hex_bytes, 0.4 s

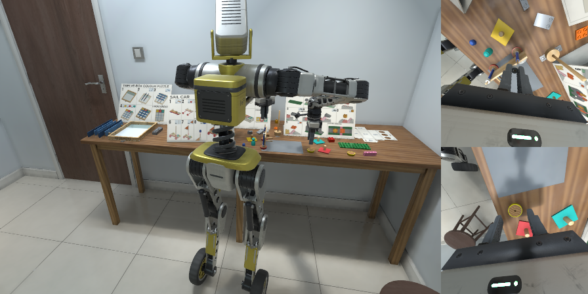R 478 572 1239, 0 100 0, 20 0 98, 51. L 247 487 1402, 0 100 -1, 87 1 49, 13. Base. Camera 643, -1 44 90, 100 3 0

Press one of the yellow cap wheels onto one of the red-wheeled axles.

7988058CF8007FC80988D7C38688AB7FC7F8745FFF800800800
